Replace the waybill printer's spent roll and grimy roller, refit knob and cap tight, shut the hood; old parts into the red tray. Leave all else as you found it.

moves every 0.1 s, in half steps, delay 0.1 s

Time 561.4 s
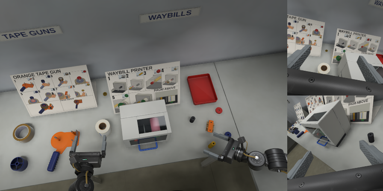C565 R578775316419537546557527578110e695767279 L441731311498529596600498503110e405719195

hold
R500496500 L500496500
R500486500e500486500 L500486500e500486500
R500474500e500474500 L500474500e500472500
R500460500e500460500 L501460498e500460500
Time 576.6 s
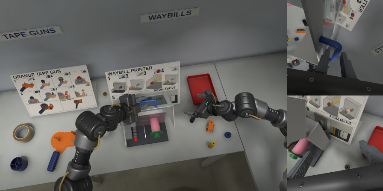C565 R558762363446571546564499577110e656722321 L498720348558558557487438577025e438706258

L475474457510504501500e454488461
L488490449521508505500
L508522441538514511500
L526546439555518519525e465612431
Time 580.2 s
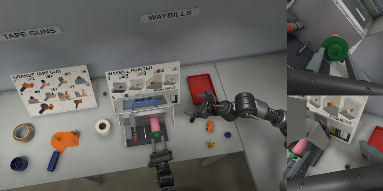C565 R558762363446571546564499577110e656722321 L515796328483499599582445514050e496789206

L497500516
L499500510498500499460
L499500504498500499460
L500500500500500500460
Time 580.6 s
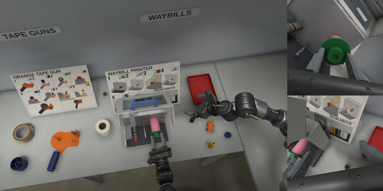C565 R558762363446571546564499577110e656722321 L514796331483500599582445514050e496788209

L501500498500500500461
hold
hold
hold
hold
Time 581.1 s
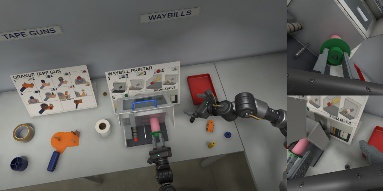C565 R558762363446571546564499577110e656722321 L514796332483500599582445514032e496788209

L500500500501500496500
L501500498505500472500
L501500498510500440500
L501500498516500406500
L501500498520500384500
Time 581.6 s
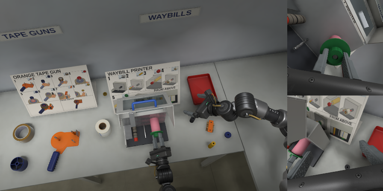C565 R558762363446571546564499577110e656722321 L514796332483500599565425511032e498789208

L501500498522500376500
L501500498523500374500
L501500498523500374500e535500485
L501500498522500372500e520500490
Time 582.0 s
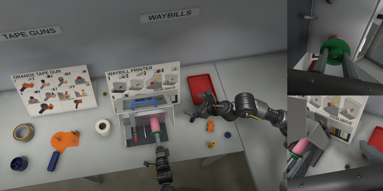C565 R558762363446571546564499577110e656722321 L514796331483500599485401498032e506789204

L501500498523500374500e510500495
L501500498523500374500e501500498
L501500498523500374500e496500499
L501500498522500376500e498500499
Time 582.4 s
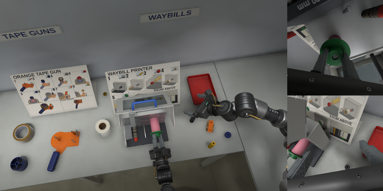C565 R558762363446571546564499577110e656722321 L514796331483500599414450485032e509789203

L501500498522500376500e501500498
L501500496521500374500e501500498
L501500496521500374500e501500498
L501500496521500374500e501500498
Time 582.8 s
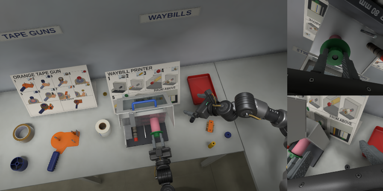C565 R558762363446571546564499577110e656722321 L514796331483500599408536484032e509789203

L501500496522500376500e501500498
L501500496522500376500e503500497
L501500496522500376500e504500495
L501500496523500374500e504500495
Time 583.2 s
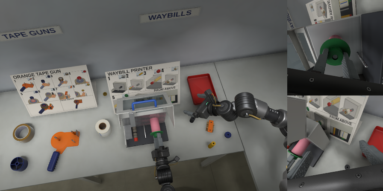C565 R558762363446571546564499577110e656722321 L514796331483500599470595495032e509789203

L501500496523500374500e499500497
L501500496522500376500e496500499
L501500496519500397500e494502498
L501500496515500416500e499502497
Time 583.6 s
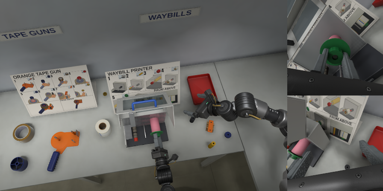C565 R558762363446571546564499577110e656722321 L514796331483500599553585509032e509789202

L501500496508500452500
hold
hold
hold
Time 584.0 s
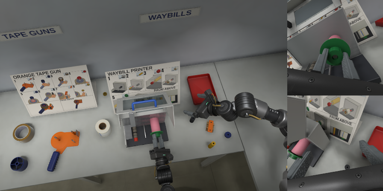C565 R558762363446571546564499577110e656722321 L514796331483500599575565512032e509789202

L501500496500500500513
L501500498501500504500
L501500498496500530500
L498498499490500560500
L498500499485500592500e461500516
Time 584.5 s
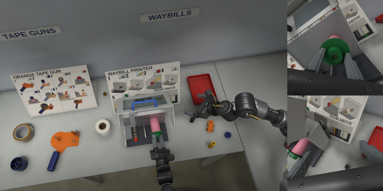C565 R558762363446571546564499577110e656722321 L514796331483500599566575511045e508789202

L499500502482500612500
L499500502478500622500
L500500500478500624500e455494526
L501500498480500624500
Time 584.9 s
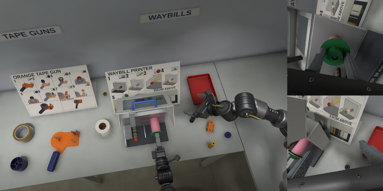C565 R558762363446571546564499577110e656722321 L514796331483500599494600499045e500789206

L498500499479500626500
L500500500478498624500e462490531
L500498500478500624500
L500500500479500626500
